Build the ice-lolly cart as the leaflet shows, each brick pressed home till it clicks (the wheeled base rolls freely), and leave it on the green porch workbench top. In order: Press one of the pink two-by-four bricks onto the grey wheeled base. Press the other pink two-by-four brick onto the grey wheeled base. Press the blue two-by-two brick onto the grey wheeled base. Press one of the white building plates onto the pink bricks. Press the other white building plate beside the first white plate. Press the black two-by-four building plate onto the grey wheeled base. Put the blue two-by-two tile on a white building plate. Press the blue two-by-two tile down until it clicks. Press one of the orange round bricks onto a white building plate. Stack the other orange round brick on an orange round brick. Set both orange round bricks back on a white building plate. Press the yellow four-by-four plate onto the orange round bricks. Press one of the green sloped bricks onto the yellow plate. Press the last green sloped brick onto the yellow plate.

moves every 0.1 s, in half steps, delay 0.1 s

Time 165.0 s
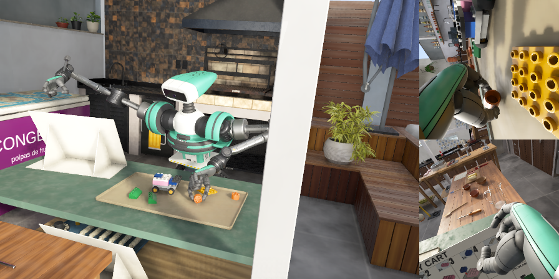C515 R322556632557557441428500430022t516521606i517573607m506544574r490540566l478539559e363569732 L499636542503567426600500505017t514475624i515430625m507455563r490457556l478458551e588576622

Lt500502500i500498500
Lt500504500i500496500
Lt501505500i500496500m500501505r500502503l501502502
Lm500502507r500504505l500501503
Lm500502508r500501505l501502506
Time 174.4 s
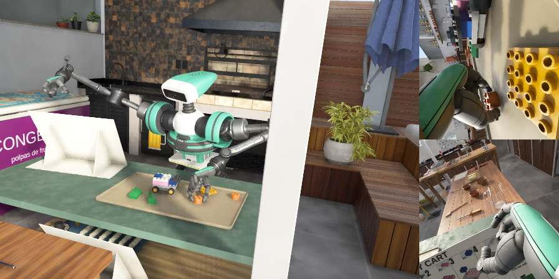C515 R322556632557557441428500430022t516521606i517573607m506544574r490540566l478539559e363569732 L499637542504567426600500506020t514478624i515430625m507455563r490457556l478458551e587575621

Lm500502507r500502506l501502505
Lm500501507r500501504l501501503
Lm499500506r500502507l501501506
Lm499500504r500501505
L502496501l500501504
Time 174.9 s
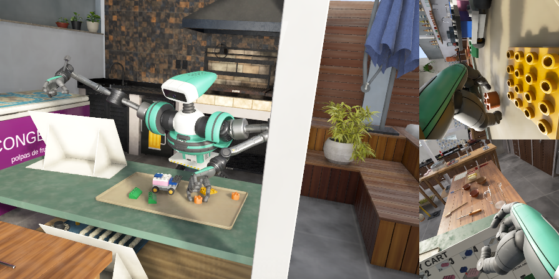C515 R322556632557557441428500430022t516521606i517573607m506544574r490540566l478539559e363569732 L499637542504567426600500506028t515483624i515424625m506457572r490459563l479461557e587575621

L502482501m500500502r500500502l500500502
L500466500503500500500
L501462498519494501500
L500466493535488503500
L499472492548484505500
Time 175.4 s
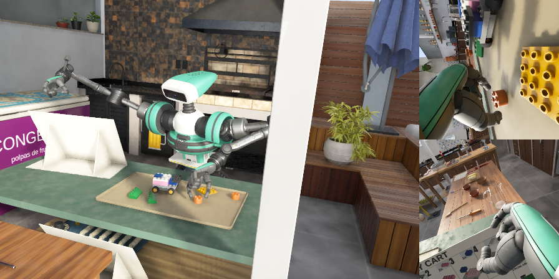C515 R322556632557557441428500430022t516521606i517573607m506544574r490540566l478539559e363569732 L499631542506573432600500508028t515483624i515423625m506457574r490460566l478461559e584567621

L496478492554482507500e489520467
L497482493559482510500e498554462
L500486493561482514500e494564456
L503488490560480516500e485540459
L503490490557480517500e476508465
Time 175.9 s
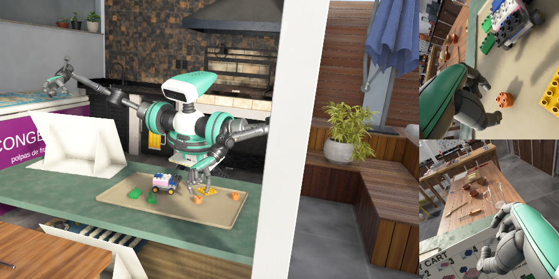C515 R322556632557557441428500430022t516521606i517573607m506544574r490540566l478539559e363569732 L499628541506596474597500523028t515483624i515423625m506457574r490460566l478461559e581575612

L501492491544484514500
L498494496524492508500
hold
L502498501
hold
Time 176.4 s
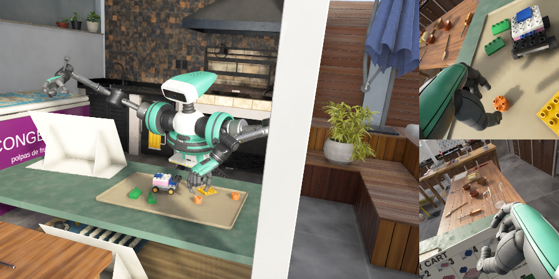C515 R322556632557557441428500430022t516521606i517573607m506544574r490540566l478539559e363569732 L499627541500600500595500532028t515483624i515423625m506457574r490460566l478461559e578573609

hold
Lt500503501i501495501m500500504
Lt500512502i502487502m499498520
Lt500521501i505479501m498478542
Lt500524498i506478498m500445545
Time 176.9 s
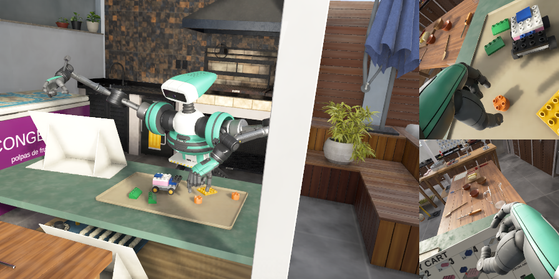C515 R322556632557557441428500430022t516521606i517573607m506544574r490540566l478539559e363569732 L499627541500600500595500532047t515495626i517410627m505455596r490460566l478461559e578573609

Lt500518497i505485497m500446530
Li505492498m502458510
Lm501481500
hold
Lt500494501i500502500m500502499
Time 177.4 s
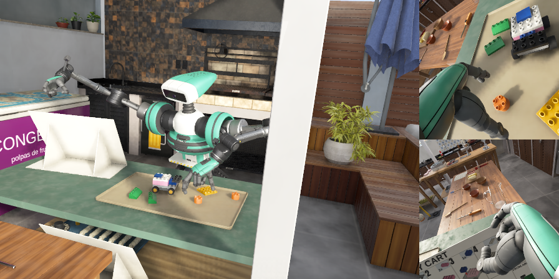C515 R322556632557557441428500430022t516521606i517573607m506544574r490540566l478539559e363569732 L499627541500600500595500532096t515512623i524395625m506395625r490460566l478461559e578573609

L500500500499496502500t500488502i500508501m500510500
L501500498499492502500t500484501i500512500m500512500
Lt500487500i500507499m500512500
L503500500500496500500t500490500m500512500
Lt500489500i500505499m500512500
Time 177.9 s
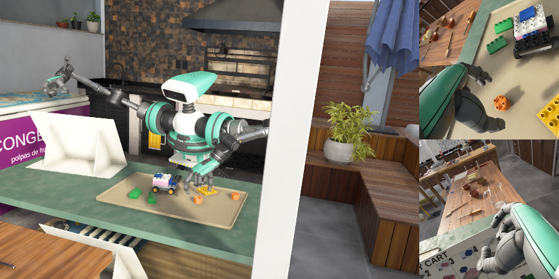C515 R322556632557557441428500430022t516521606i517573607m506544574r490540566l478539559e363569732 L499627541500600500593500536070t515494624i523408626m506410625r490460566l478461559e579574609

L500500500t500492500i500511500m500512500
Lt500495500i500512500m500510500
Lt500497500i500512500m500505500
Lt500497500i500505500m500503500
Lt500497500i500504500
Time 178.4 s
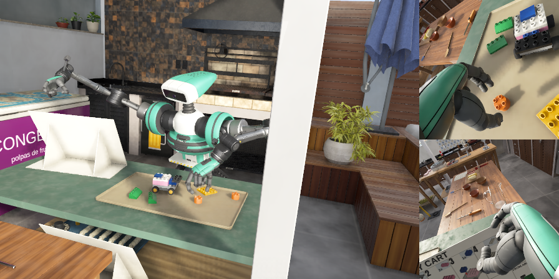C515 R322556632557557441428500430022t516521606i517573607m506544574r490540566l478539559e363569732 L499627541500600500593500536047t515486625i523423625m506423625r490460566l478461559e579574609

Lt500497500
Li500502500m500502500
L500504500t500499500m500501500
L502516501t500495499i500503499m500502499
L502528501t500499500i501500500m500499500
L500534503i500499500
L499532502
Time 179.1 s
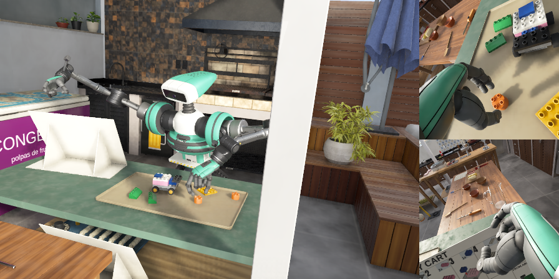C515 R322556632557557441428500430022t516521606i517573607m506544574r490540566l478539559e363569732 L499631541500600500593500536040t515481624i524426625m506425625r490460566l478461559e579576609

L500524500
L500516500
L500508500500500500500
hold
hold
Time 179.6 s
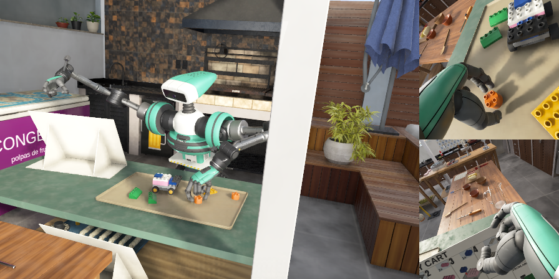C515 R322556632557557441428500430022t516521606i517573607m506544574r490540566l478539559e363569732 L499636541500600500593500536042t515482624i523425625m506424625r490460566l478461559e579577609

Lt500495500i500504500m500504500
Li500505500m500505500
Lt500495500
Lt500495500i500505500m500505500
Lt500496500i500505500m500505500
Lt500496500i500505500
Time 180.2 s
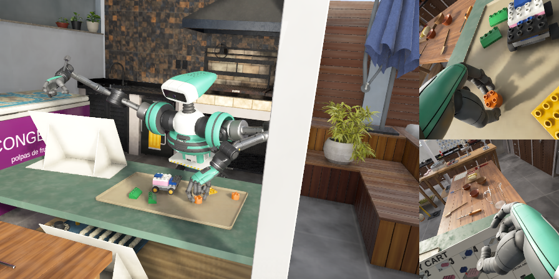C515 R322556632557557441428500430022t516521606i517573607m506544574r490540566l478539559e363569732 L499635541500600500593500536030t515476625i523431625m506431625r490460566l478461559e579577609

Lt500500499i500505500m500505500
Lt501487497i499506499m500505498r500500499
Lt503469489i498513496m500513495r500500497l501500497
Lt506454478i497520492m499519490
Li497522491m499520490r500500497
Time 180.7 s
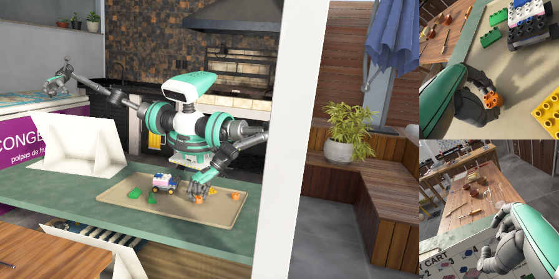C515 R322556632557557441428500430022t516521606i517573607m506544574r490540566l478539559e363569732 L499635541500600500593500536024t515473624i523434626m506434625r490460564l479461558e579577609

Lt505456477i497524490m500522489r500500497l501500498
Lt505457478m501522490l501500498
Li498525490r500500497l500500498
Li497524491r500500497l500500498
L500498500
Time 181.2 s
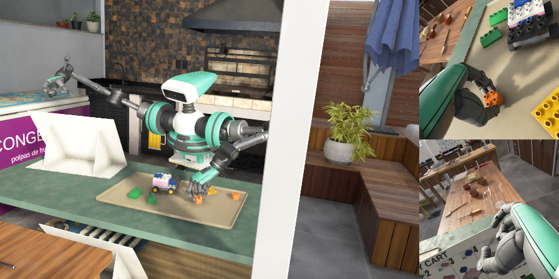C515 R322556632557557441428500430022t516521606i517573607m506544574r490540566l478539559e363569732 L499635541500600500593500536023t515472624i525434625m507434625r490460560l479461555e579577609

L500484500r500499497l500499498
L500466500
L500442500
L499428504500498500500r499499499l500499499
L483422513500486500500e496458512
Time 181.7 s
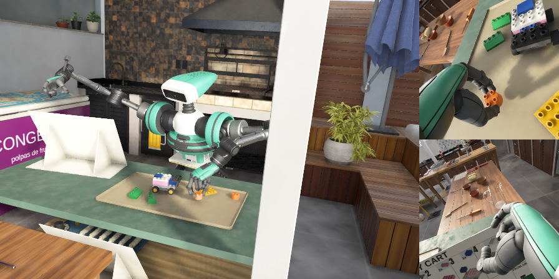C515 R322556632557557441428500430022t516521606i517573607m506544574r490540566l478539559e363569732 L499628541500600500593500536023t515472624i523434625m507434625r490459557l479460552e579574609

L464428526502470501500e490438517
L449450537501456498500r500498499l500499499
L442476542501450498500
L440492543501448498500
L440498543502446501500
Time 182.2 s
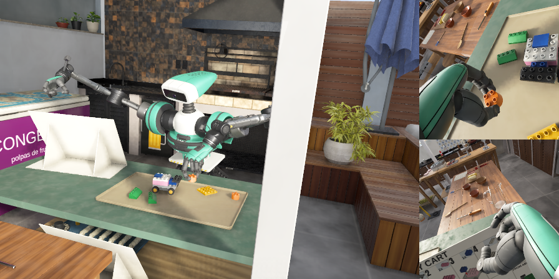C515 R322556632557557441428500430022t516521606i517573607m506544574r490540566l478539559e363569732 L489615548501600500577500563023t515472624i523434625m507434625r490457556l478458551e572554615

L440502543502446501500e420400526
L440502543502446501500e421424514
L440502543502446501500e427448502
L441500541499448502500e430462491
L448504539499452502500e433474486
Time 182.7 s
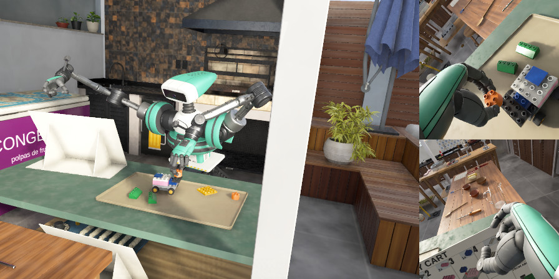C515 R322556632557557441428500430022t516521606i517573607m506544574r490540566l478539559e363569732 L474615559501600500541499591023t515472624i523434625m507434625r490457556l478458551e553536618

L454506533499458502500e437482484
L468514524502470501500e453494483
L479518512502482501500e471504482
L491514506e489508485
hold
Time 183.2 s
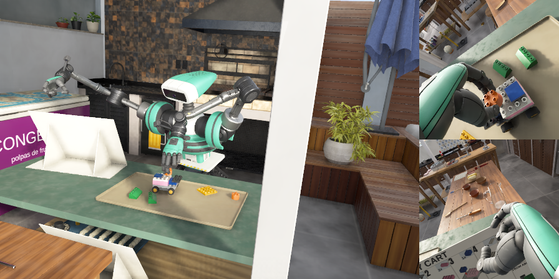C515 R321556632557557441428500430022t516521606i517573607m506544574r490540566l478539559e363569732 L464618565500600500515500599023t515472624i523434625m507434625r490457556l478458551e543534614

hold
L502500501500500500500
hold
hold
hold
L497502498e499506492
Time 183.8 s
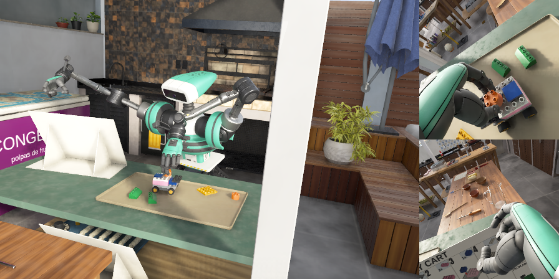C515 R322556632557557441428500430022t516521606i517573607m506544574r490540566l478539559e363569732 L464618565500600500515500599023t515472624i523434625m507434625r490457556l478458551e543534614

L495504496e501512486
L494506498e503514482
L497504500e504514484
L499504502e506514485
L500506500e505514486
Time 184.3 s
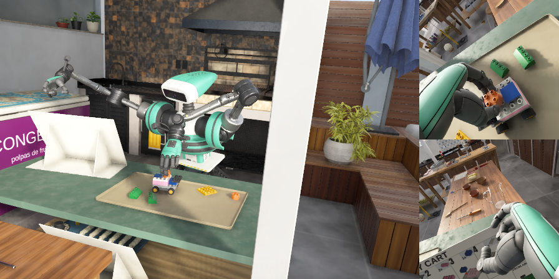C515 R322556632557557441428500430022t516521606i517573607m506544574r490540566l478539559e363569732 L463619565500600500515500599023t515472624i523434625m507434625r490457556l478458551e544537610

L500506500e505516486
L500506500e505514489
Le503508492
L503506500
hold
